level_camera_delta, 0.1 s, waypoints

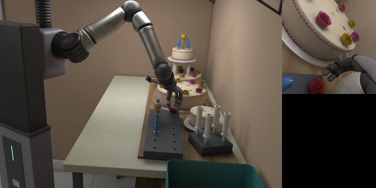R 163 475 1238, 0 100 0, 73 0 68, 35, tips 12 15 104, 20 63 105, 5 63 105, -8 34 55. Base. Camera 547, 1 32 95, 100 -3 0

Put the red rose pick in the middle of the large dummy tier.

R500517500501498499492t500504500i500496500m500497500r500500500 B500500500
